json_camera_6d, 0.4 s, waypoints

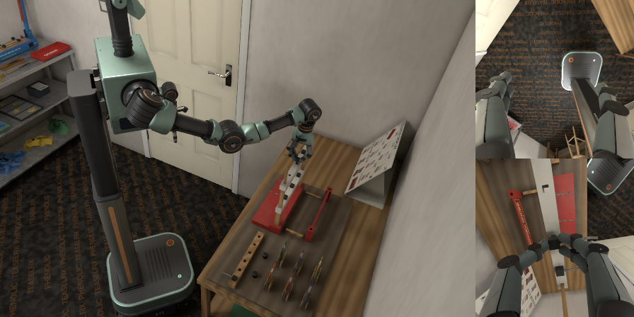R 250 -5 1519, -8 74 66, -83 -42 37, 13, tips 0 -16 145, 12 13 147, -12 14 147. L -331 -143 1865, -7 72 69, 30 67 -67, 126, tips 0 75 145, 12 -74 147, -12 -74 147. Base. Camera 1329, 5 -75 -66
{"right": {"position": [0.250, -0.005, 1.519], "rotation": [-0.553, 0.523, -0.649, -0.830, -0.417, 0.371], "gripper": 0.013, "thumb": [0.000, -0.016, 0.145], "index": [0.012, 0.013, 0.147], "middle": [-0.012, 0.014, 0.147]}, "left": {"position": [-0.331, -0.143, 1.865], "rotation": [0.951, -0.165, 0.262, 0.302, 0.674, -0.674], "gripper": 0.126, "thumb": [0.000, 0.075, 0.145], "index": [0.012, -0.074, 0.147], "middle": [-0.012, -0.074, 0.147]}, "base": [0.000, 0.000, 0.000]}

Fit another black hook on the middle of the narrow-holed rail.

{"right": {"position": [0.249, 0.000, 1.523], "rotation": [-0.552, 0.524, -0.649, -0.830, -0.417, 0.370], "gripper": 0.000, "thumb": [0.000, -0.009, 0.143], "index": [0.012, 0.006, 0.144], "middle": [-0.012, 0.008, 0.145]}, "left": {"position": [-0.331, -0.143, 1.865], "rotation": [0.951, -0.165, 0.261, 0.302, 0.675, -0.673], "gripper": 0.126, "thumb": [0.000, 0.075, 0.145], "index": [0.012, -0.074, 0.147], "middle": [-0.012, -0.074, 0.147]}, "base": [0.000, 0.000, 0.000]}
